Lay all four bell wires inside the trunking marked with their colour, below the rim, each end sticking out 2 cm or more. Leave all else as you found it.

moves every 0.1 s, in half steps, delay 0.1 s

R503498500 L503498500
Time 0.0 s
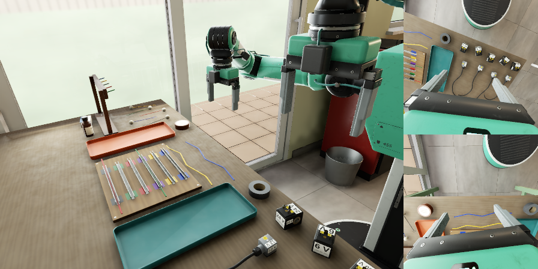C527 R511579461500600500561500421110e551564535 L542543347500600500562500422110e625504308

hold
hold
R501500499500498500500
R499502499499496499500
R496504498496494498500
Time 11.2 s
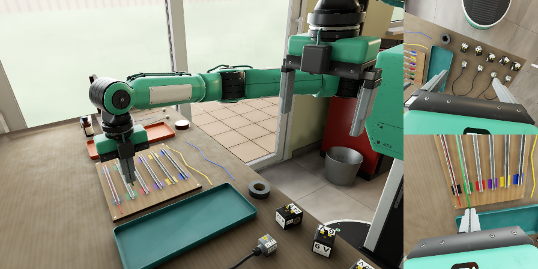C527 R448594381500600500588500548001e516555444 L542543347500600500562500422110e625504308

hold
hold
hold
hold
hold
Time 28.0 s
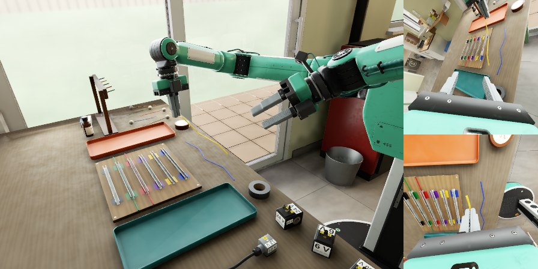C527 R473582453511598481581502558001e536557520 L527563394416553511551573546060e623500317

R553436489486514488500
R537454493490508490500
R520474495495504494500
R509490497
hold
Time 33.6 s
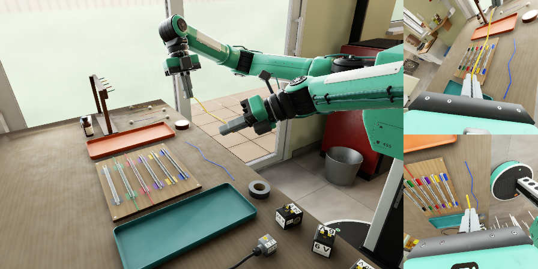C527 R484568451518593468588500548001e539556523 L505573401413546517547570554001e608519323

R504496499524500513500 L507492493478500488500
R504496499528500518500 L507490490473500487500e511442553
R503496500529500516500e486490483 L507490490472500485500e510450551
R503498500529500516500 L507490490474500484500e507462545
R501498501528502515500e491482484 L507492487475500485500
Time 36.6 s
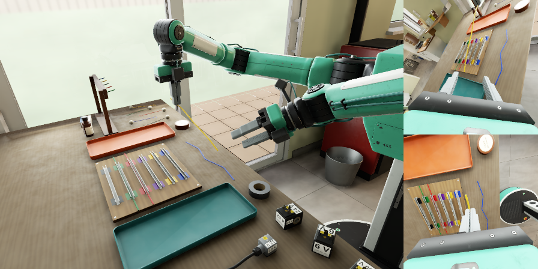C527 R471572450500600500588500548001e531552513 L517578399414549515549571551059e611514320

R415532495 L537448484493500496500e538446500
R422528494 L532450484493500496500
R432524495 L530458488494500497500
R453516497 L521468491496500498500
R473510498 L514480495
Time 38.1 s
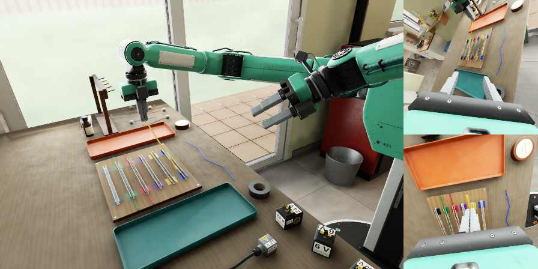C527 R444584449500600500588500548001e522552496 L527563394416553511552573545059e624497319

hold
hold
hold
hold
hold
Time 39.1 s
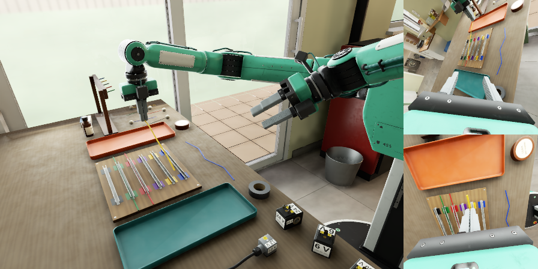C527 R444584449500600500588500548001e522552496 L527563394416553511552573545059e624497319

hold
hold
hold
R503510500
R503526500500502500500
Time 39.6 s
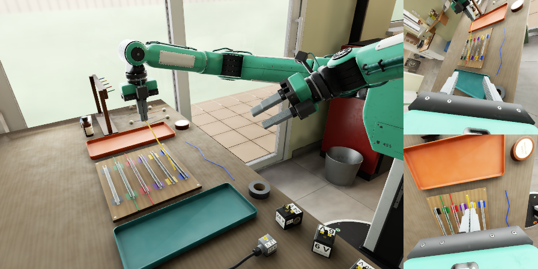C527 R444584449500600500588500548001e522552496 L527563394416553511552573545059e624497319

R503544500
R501556499
R503562500
R503560500
R503558500
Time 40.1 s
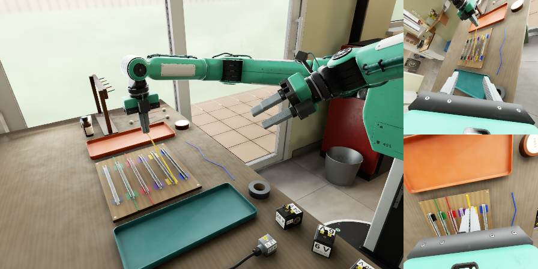C527 R444597449500600500588500548001e523557498 L527563394416553511552573545059e624497319

R503554500
R503548500
R503538500
R504526499
R504514499
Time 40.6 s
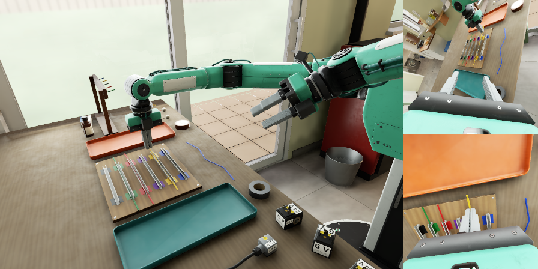C527 R444612449500600500588500548001e524562499 L527563394416553511552573545059e624497319

hold
hold
hold
R503498500500500500514
hold
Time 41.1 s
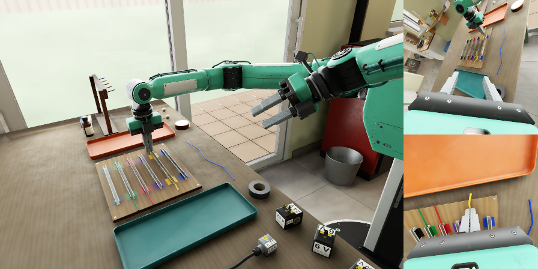C527 R444614449500600500588500548001e524563499 L527563394416553511552573545059e624497319

hold
hold
R503486500500500500507
R503468500e499486496
R511454503499498501500e501478507
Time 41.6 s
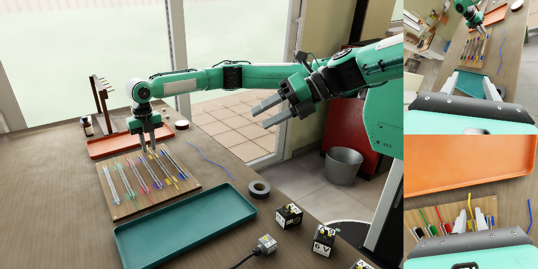C527 R444613449500600500588500548022e524563499 L527563394416553511552573545059e624497319

R529448511499494501500e511484523
R553458518500490500500
R571478526500488500500
R584494531500486500500
R588498532500484500500
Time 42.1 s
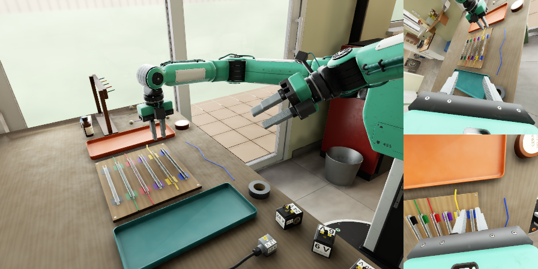C527 R457604453499600500584501554022e529559509 L527563394416553511552573545059e624497319

R588504532501484499500
R584514531500484497500
R570522525500486497500
R552524517499488499500
R532522511
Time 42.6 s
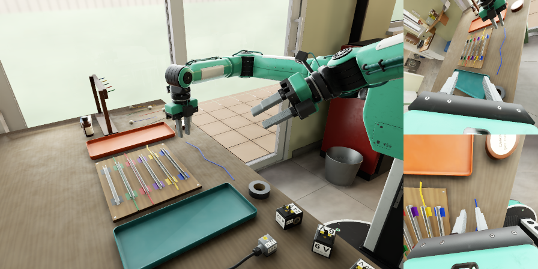C527 R477607461499600500575500566022e542559527 L527563394416553511552573545059e624497319

R515516505500498500500
R506510500
hold
hold
hold
R503510500500500500492
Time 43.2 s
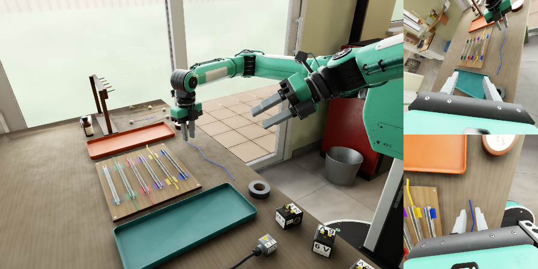C527 R480611462500600500574500567022e545559530 L527563394416553511552573545059e624497319

R504522499
R503524500
R503518500
R503512500
R503508500
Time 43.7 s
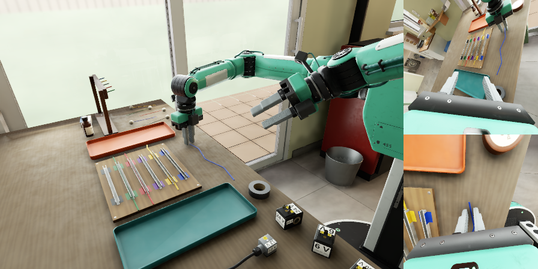C527 R480616462500600500574500567014e545559530 L527563394416553511552573545059e624497319

hold
hold
hold
R503502500500500500486
hold
hold
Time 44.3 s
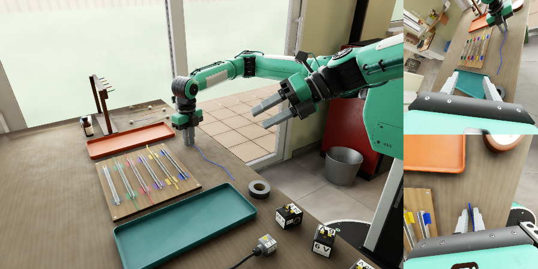C527 R480617462500600500574500567012e545560530 L527563394416553511552573545059e624497319

hold
R501490499
R501470499499500499500
R501442499494504497500
R503416500492506494500
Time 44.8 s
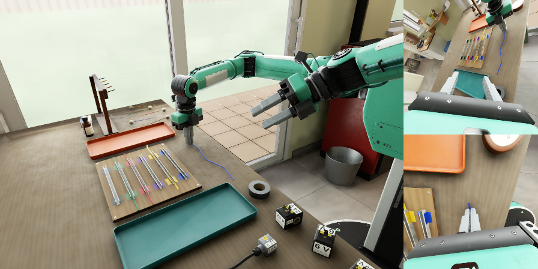C527 R480615462500600500574500567002e545559530 L527563394416553511552573545059e624497319

R504404499489510491500
R504402496485512490500
R507406487483514488500
R509408478482514487500
R512410469482514487500e482490478
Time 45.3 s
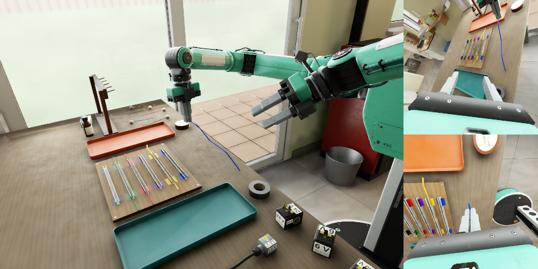C527 R480591461508599487581502559002e544558529 L527563394416553511552573545059e624497319

R515412461483514488500e479488475
R515422461486512488500e482488475
R514440468489510491500
R509462480492506494500
R506484492
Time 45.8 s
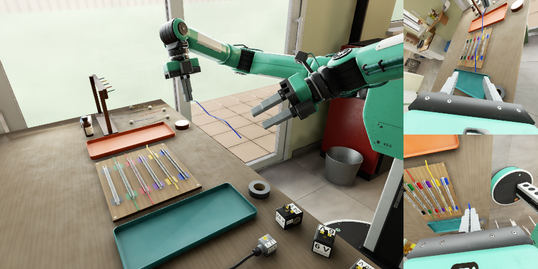C527 R483569452516595472587500549002e539555524 L527563394416553511552573545059e624497319

R504494499
hold
hold
hold
hold
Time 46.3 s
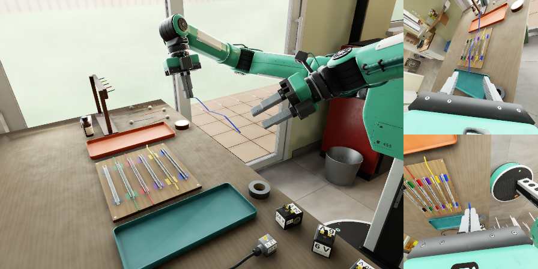C527 R484568451517594470588500548002e539555523 L527563394416553511552573545059e624497319

hold
hold
hold
hold
hold
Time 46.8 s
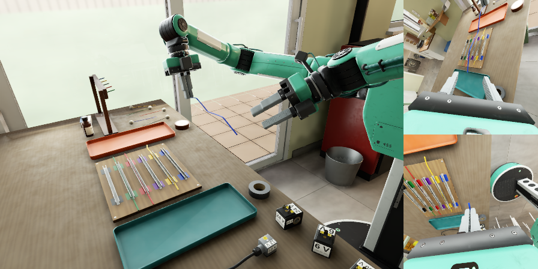C527 R484568451517594470588500548002e539555523 L527563394416553511552573545059e624497319

hold
hold
hold
hold
hold
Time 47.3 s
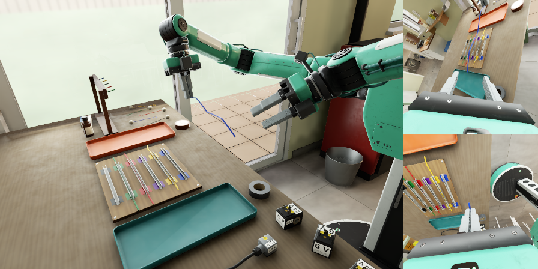C527 R484568451517594470588500548002e539555523 L527563394416553511552573545059e624497319

hold
hold
hold
hold
hold
